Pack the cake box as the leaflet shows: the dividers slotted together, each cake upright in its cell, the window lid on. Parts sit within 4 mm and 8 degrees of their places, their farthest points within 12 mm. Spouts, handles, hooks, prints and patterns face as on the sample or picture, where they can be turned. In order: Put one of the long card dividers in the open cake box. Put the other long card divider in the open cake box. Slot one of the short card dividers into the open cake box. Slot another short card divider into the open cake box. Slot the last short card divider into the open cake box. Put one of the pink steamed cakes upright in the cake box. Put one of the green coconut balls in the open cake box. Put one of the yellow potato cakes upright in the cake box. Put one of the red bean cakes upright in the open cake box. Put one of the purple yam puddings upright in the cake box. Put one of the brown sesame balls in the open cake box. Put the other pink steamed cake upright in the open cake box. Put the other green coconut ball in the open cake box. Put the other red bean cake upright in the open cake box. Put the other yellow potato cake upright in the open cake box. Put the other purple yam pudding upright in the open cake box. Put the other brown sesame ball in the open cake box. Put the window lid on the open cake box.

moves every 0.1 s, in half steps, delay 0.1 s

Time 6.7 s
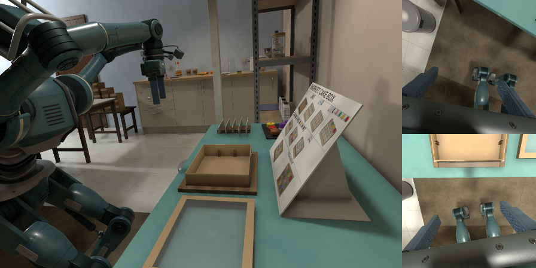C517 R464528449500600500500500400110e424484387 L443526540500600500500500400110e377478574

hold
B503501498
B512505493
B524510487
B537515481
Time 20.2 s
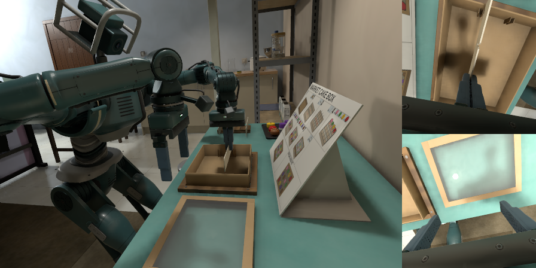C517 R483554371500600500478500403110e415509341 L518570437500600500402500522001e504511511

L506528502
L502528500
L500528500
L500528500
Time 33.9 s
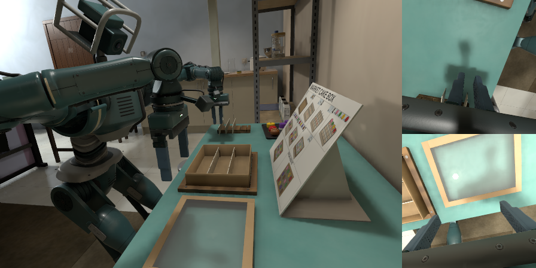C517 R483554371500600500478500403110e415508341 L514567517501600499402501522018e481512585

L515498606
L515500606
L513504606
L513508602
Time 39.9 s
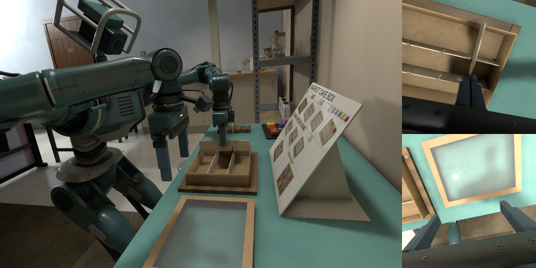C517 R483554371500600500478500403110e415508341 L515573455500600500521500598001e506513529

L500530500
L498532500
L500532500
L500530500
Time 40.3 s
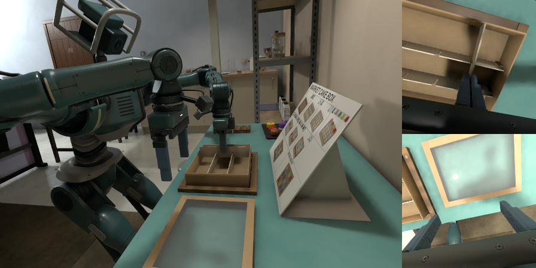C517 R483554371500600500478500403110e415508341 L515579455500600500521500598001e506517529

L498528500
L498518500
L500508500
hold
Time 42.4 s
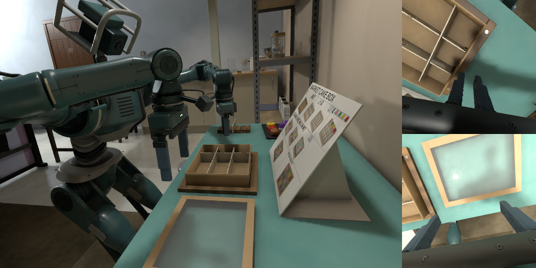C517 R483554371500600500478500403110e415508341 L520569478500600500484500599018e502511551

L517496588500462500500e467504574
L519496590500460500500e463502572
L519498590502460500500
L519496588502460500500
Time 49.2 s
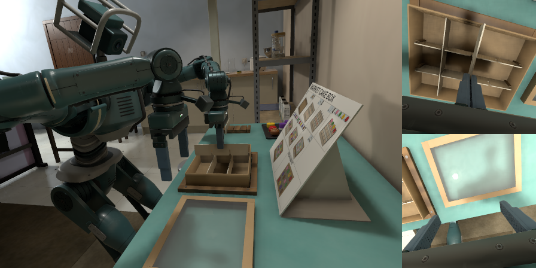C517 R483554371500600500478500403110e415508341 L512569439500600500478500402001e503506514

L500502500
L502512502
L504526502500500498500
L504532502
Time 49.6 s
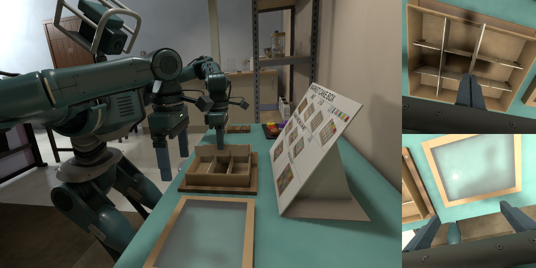C517 R483554371500600500478500403110e415508341 L512570439500600500479500402001e503506513

L502530500
L500530500
L500530500
L500534500
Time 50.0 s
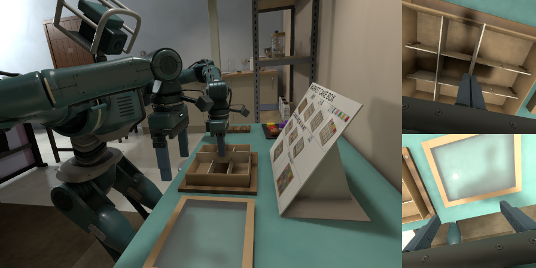C517 R483554371500600500478500403110e415508341 L512577439501600500479500402001e504510513

L500534500
L500532500
L500528500
L500518500e500504496
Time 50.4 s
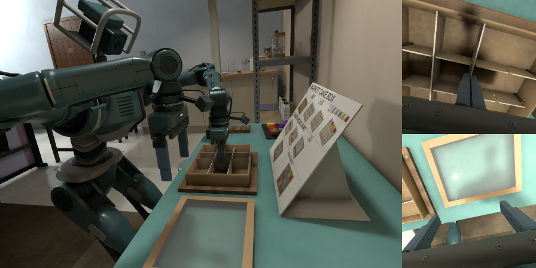C517 R483554371500600500478500403110e415508341 L512583439501600500479500402001e504513513

Le500500496
hold
hold
L500512502500500500513
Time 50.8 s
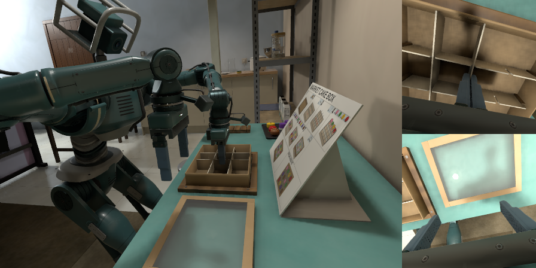C517 R483554371500600500478500403110e415508341 L512583439501600500479500402001e504513512

hold
hold
hold
L498496498
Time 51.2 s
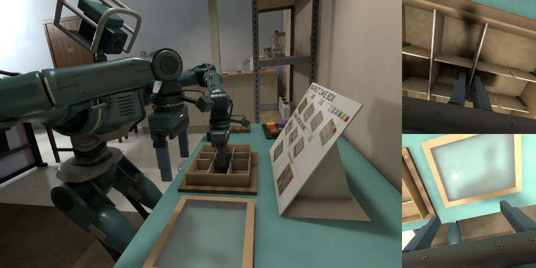C517 R483554371500600500478500403110e415508341 L512585440500600500479500402014e504514513

L500484498
L500468500
L500450500
L502440506502498500504
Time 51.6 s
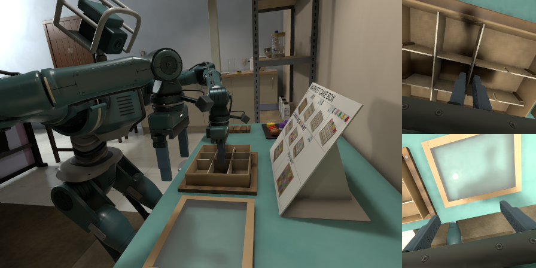C517 R483554371500600500478500403110e415508341 L512580440501600500479500402014e504512513

L506448536502486500500e500466536
L509462570500472500500e501464570
L511478592500464500500
L513488596500462502500
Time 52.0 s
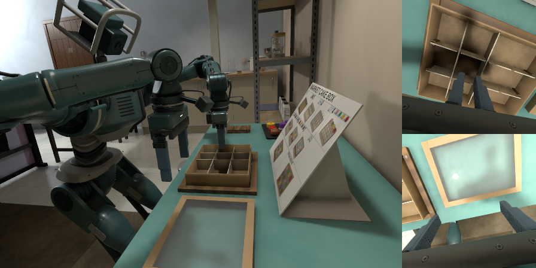C517 R483554371500600500478500403110e415508341 L514570449501600500492500400018e504505520

L513496596500462502500
L513498596500464500500
L511498596502464500500e483490588
L511496596502464500500e477490586
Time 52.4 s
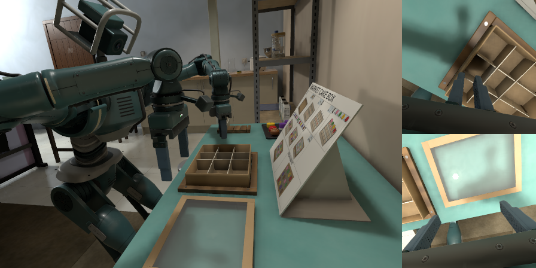C517 R483554371500600500478500403110e415508341 L516569470501600500519500402018e503504541

L511496594500464502500e473496582
L513498596500464502500
L513496596500464500500
L513498596502462500500
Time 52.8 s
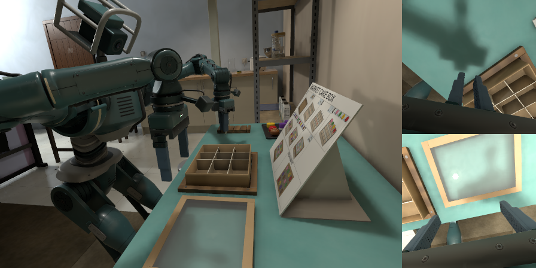C517 R483554371500600500478500403110e415508341 L519568491500600500545500411018e497503559

L513498594502464500500
L513496596500464500500e451506569
L511496596500464500500
L511496596502464500500
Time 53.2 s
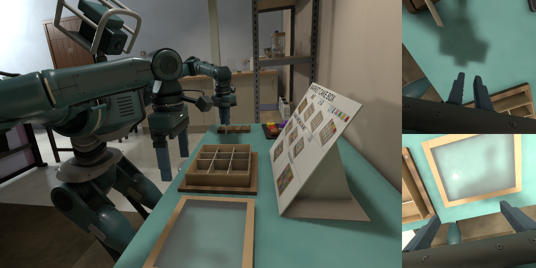C517 R483554371500600500478500403110e415508341 L521567511501600500568499426018e488505576

L513496596502464502500
L513496596500464500500
L513498596500462500500
L513500596502462500500
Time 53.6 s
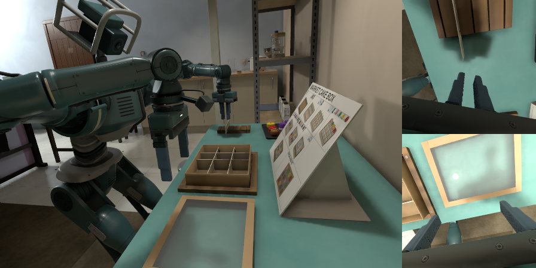C517 R483554371500600500478500403110e415508341 L524567532500600499585499447018e477509588

L513504596502464500500
L511508592502466500500e458514528
L509512578500470500500
L509508558500478500500
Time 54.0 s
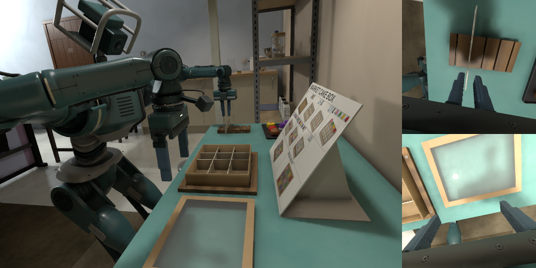C517 R483554371500600500478500403110e415508341 L526568552500600500596500471018e467513596

L504506532502488500500
L502502510
hold
hold
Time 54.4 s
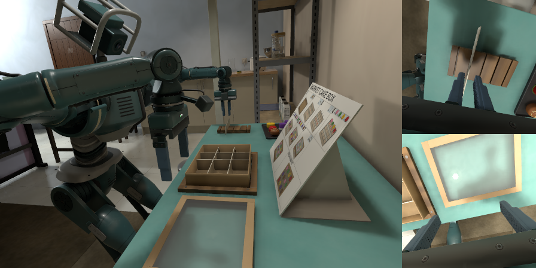C517 R483554371500600500478500403110e415508341 L527569557500600500598500479018e463515597

L500516500
L500534502498500500500
L500548502
L500552502
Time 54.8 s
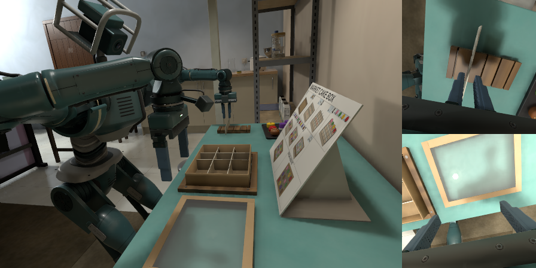C517 R483554371500600500478500403110e415508341 L527573557500600500598500479018e463515597

L500550500
L500540500
L500522500
L500508500
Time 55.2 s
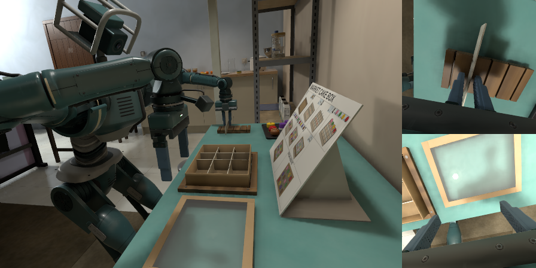C517 R483554371500600500478500403110e415508341 L527583558500600500598500479018e464517597

hold
L500500500500500502482
hold
hold
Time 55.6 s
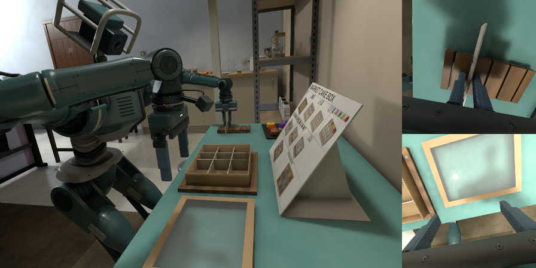C517 R483554371500600500478500403110e415508341 L527583558499600500598500479011e464517597

hold
L500496500
L500476500
L500454500
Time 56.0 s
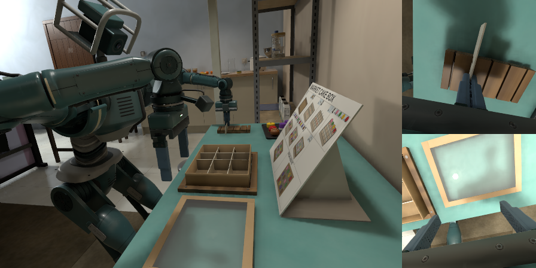C517 R483554371500600500478500403110e415508341 L527583558499600500598501479001e464517597

L500432496
L500422486500504500500e500476498
L495440456500514500500e514472490
L489464426500526500500e530476480
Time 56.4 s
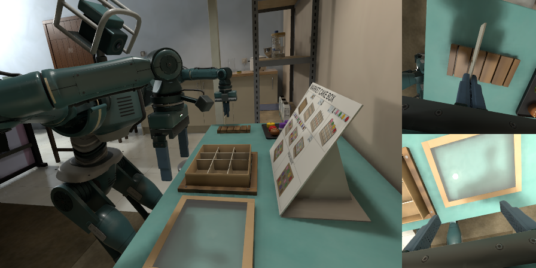C517 R483554371500600500478500403110e415508341 L527568555500600499597500477001e464515597

L485488404500534500500
L485496394500538500500
L485500390500536500500
L485500388500536500500
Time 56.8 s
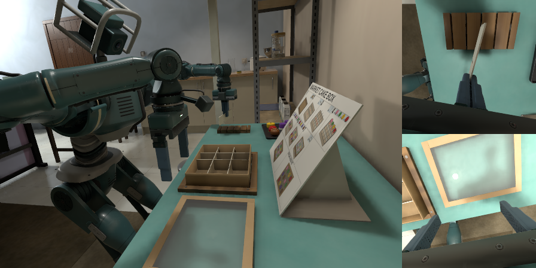C517 R483554371500600500478500403110e415508341 L524566535500600500588500453001e472510592

L483500390498538500500e559474441
L483500392498538500500e555474439
L485500392498536500500e555478431
L483500390498536500500e555482423
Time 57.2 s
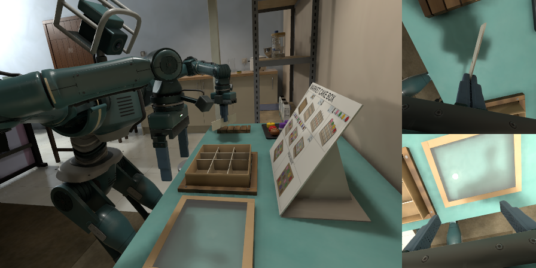C517 R483554371500600500478500403110e415508341 L521566512500600500572500431001e485505580

L485500388498538500500e553484415
L485500390500538500500
L485500390500536500500
L485500392498536500500
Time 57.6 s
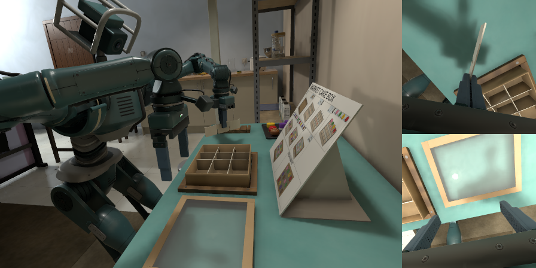C517 R483554371500600500478500403110e415508341 L517566488500600501551501414001e496501562

L485500392498536500500
L483500392498536500500e521494400
L483500390498538498500
L485498390500538498500
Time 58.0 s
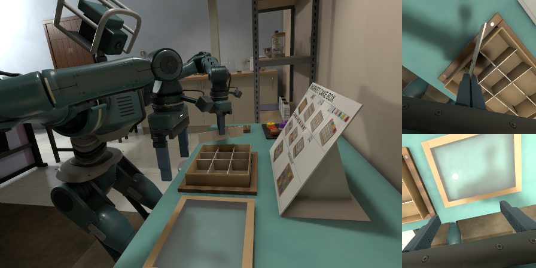C517 R483554371500600500478500403110e415508341 L514566465499600500526500403001e502501541

L485500390500538500500
L485502390498536500500
L485506392498536498500
L487510398498536498500e481514400
